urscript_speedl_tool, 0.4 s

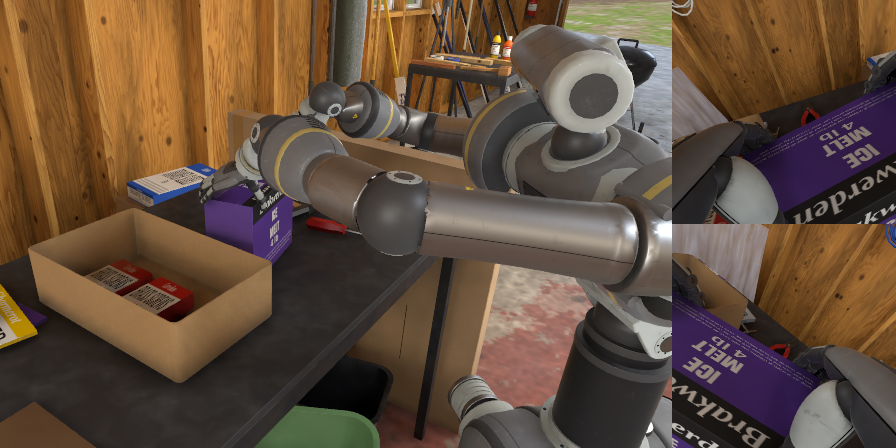R -118 404 1037, -10 97 -23, -95 -3 30, 81, tips 12 -8 103, 17 99 98, 3 98 99, -11 100 96, -23 94 81. L -159 403 906, 8 93 35, 96 3 -29, 81, tips 12 8 103, 17 -99 98, 2 -98 99, -11 -101 95, -24 -93 82. Camera 1366, 2 44 90, 100 -6 0

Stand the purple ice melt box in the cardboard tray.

speedl(in_tool([0.024, 0.003, -0.090, 0.00, 0.00, 0.00]), a=5) # right
rq_move(5) # right
set_thumb([0.000, 0.000, 0.000]) # right
set_index([0.000, 0.000, 0.000]) # right
set_middle([0.000, 0.000, 0.000]) # right
set_ring([0.000, 0.000, 0.000]) # right
set_little([0.000, 0.000, 0.000]) # right
speedl(in_tool([0.032, -0.004, -0.088, 0.00, 0.00, 0.00]), a=5) # left
rq_move(6) # left
set_thumb([0.000, 0.000, 0.000]) # left
set_index([0.000, 0.000, 0.000]) # left
set_middle([0.000, 0.000, 0.000]) # left
set_ring([0.000, 0.000, 0.000]) # left
set_little([0.000, 0.000, 0.000]) # left
